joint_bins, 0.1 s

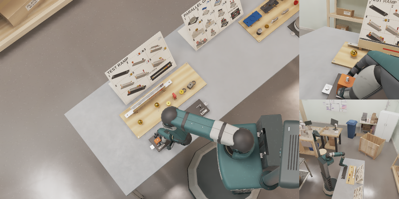R joints 25 90 108 -65 46, 461 -151 45, 46 26 -85, 50 -87 0, 13, tips 16 26 125, 15 63 125, 7 45 63. Torso joints 975. Base. Camera 360 371 2363, 6 -32 -95, -100 5 -8

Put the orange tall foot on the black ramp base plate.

127 128 129 127 129 0 128 128 128 128 128 128 128 128 128 128 128 128 128
